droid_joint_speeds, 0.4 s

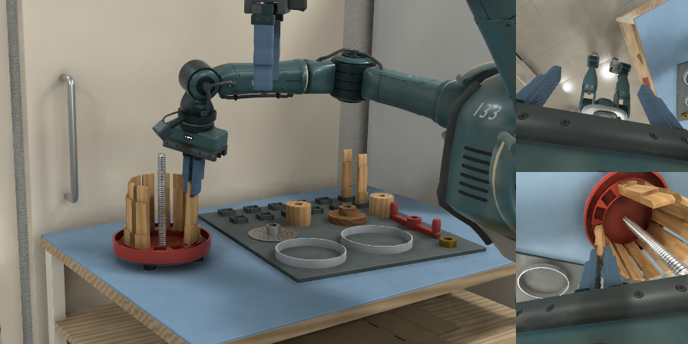R joints 100 45 -100 75 -94 90 -38, 569 -346 156, 9 -18 -98, 92 -37 16, 6. L joints 150 25 -119 87 -38 98 -129, 397 125 415, 0 0 -100, 0 -100 0, 110. Torso joints 397. Base. Camera 326 1071 508, 8 -97 -22, -100 -9 2

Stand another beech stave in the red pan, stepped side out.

[-0.06, -0.01, 0.06, -0.19, 0.15, 0.00, -0.17, 1.00, 0.00, 0.00, 0.00, 0.00, 0.00, 0.00, 0.00, 0.00, 0.000, 0.000, 0.000, 0.000]
